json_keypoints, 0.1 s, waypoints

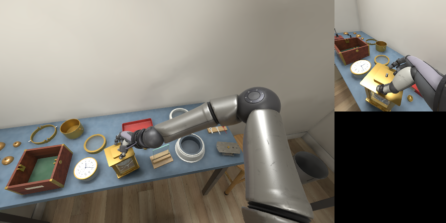R 439 125 162, -20 58 -79, 94 33 0, 37, tips 12 5 105, 13 72 105, 5 36 63, -8 34 56. Base. Camera 129 -15 691, 66 -12 -74, -18 -98 0
{"arm": {"points": [463.3, 55.6, 256.8, 412.5, 115.8, 161.9, 466.3, 134.5, 162.1], "thumb": [12.5, 4.7, 104.7], "index": [12.6, 72.2, 105.2], "middle": [5.1, 36.4, 62.6], "ring": [-8.4, 33.7, 55.7]}, "base": [0.0, 0.0, 0.000]}

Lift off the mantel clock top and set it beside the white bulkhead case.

{"arm": {"points": [463.8, 54.7, 253.2, 415.2, 115.7, 158.3, 464.5, 132.8, 158.4], "thumb": [12.5, 6.3, 104.8], "index": [12.6, 69.4, 105.4], "middle": [5.1, 36.5, 61.7], "ring": [-8.4, 33.7, 54.7]}, "base": [0.1, 0.0, 0.000]}
